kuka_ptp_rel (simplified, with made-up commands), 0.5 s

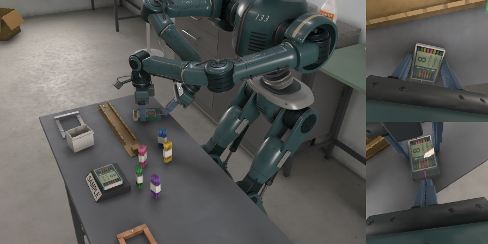R joints 95 9 -125 119 -130 89 143, 406 -71 20, 60 -25 -76, -38 -92 0, 0. L joints 78 -9 -91 56 -101 84 43, 485 -105 18, 0 -1 -100, -40 -92 1, 60. Torso joints 349. Base. Camera 920 930 734, -42 -71 -56, -87 49 3

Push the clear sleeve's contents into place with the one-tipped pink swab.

R: PTP_REL {A1 0.07, A2 -2.04, A3 0.22, A4 1.47, A5 1.14, A6 1.69, A7 2.65}
R: GRIP(0.0)
L: PTP_REL {A1 -0.01, A2 0.05, A3 0.01, A4 0.08, A5 -0.02, A6 -0.02, A7 0.03}
L: GRIP(74.5)
